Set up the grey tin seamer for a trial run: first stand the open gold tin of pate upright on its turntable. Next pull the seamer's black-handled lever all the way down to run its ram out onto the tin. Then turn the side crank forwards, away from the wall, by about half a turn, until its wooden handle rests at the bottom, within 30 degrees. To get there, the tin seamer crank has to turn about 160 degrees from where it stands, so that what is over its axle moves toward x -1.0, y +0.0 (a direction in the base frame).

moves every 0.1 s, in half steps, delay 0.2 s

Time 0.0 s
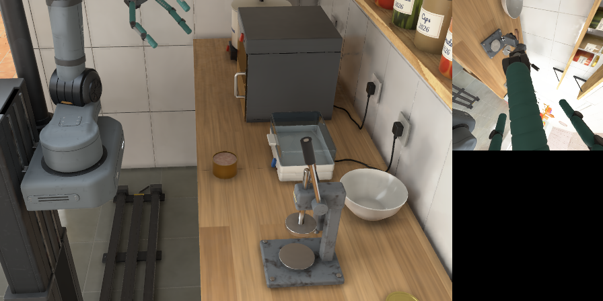C534 R473613553564554445577458548128e410571537

hold
R502510503503500501500
R504524510507502500500
R508548516513504501500
R513570527518504503500
R514588534522504505500
R514596536525504505500
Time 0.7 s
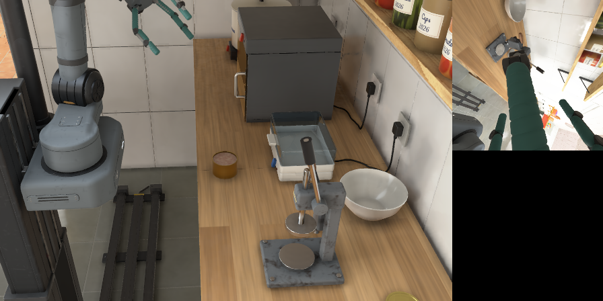C534 R475621556563558448578455544128e411571538

R515600538528506506500
R515598538529506508500
R515598538529506508500
R515598538529506508500
R516600540529508508500
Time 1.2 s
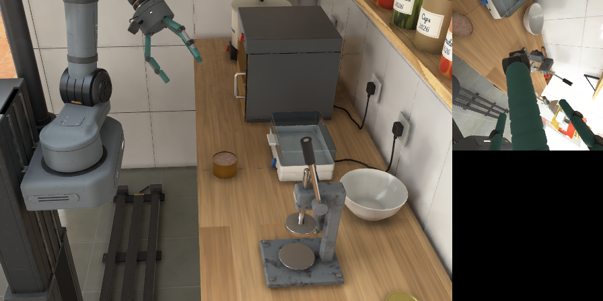C534 R479647566557570458582450528128e419572544

R516598540527508509500
R516598540527508509500
R516600540527508509500
R516600537527508509500
R516600537525510510500
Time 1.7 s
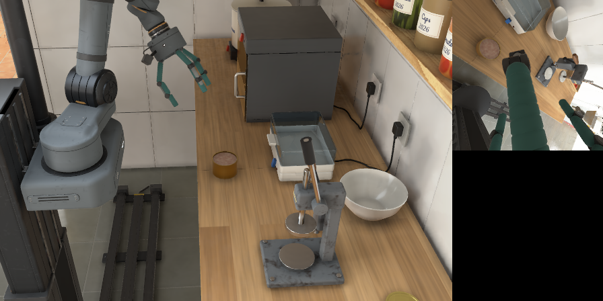C534 R484676577549583472587451507128e429576557

R517596534525510510500
R520598535524510508500e542540544
R521598529521510508500
R519600526519508507500
R520598520516506506500
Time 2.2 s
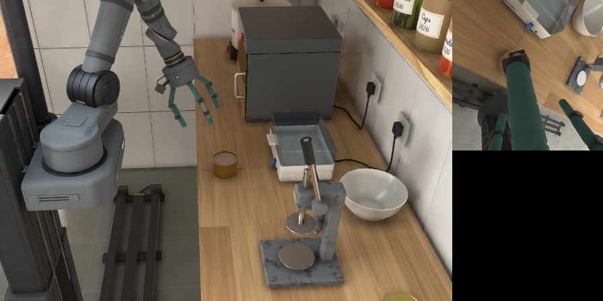C534 R488701585541590484590457489128e439584567

R523594514512506504500
R520576509508502502500
R513552506
R508528502503498501500
R503510501
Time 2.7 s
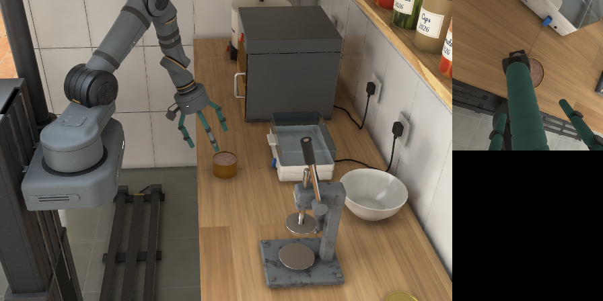C534 R493725589537593491590462480128e452600578

hold
hold
hold
R503502501
R504512500
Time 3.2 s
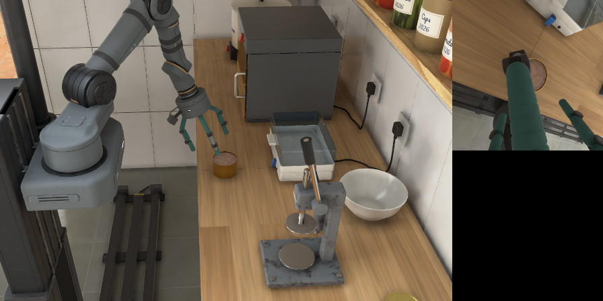C534 R494727589536593492591463480128e453603579

R507526500
R508540502
R511550502500500500492
R511550502
R510544501
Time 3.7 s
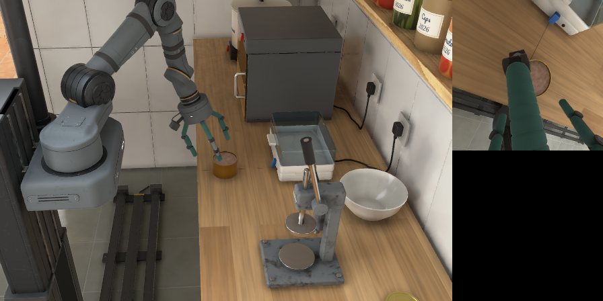C534 R495734589536593492591463480128e455608581

R506532501
R503522501502500499467
R500512500
R503506501
hold
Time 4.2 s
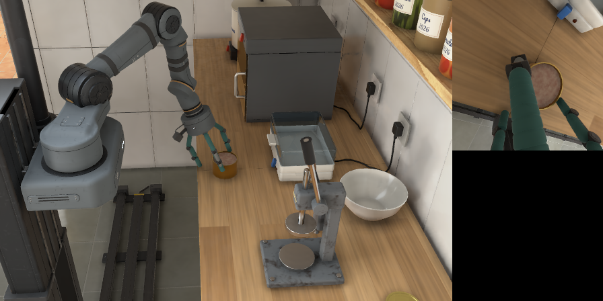C534 R497743589537593492591463480113e458618583

hold
hold
hold
hold
hold
